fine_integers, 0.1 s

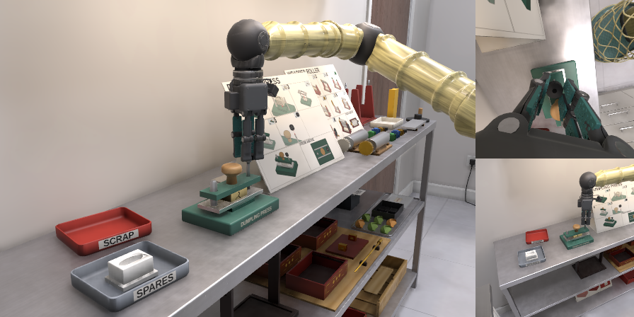R 642 -152 135, 0 0 -100, -64 77 0, 27. Camera 420 768 373, 25 -93 -26, -97 -26 -1
64191,-15166,13540,10649,-29506,14,2671

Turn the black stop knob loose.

64209,-15202,13511,11003,-29373,9,0
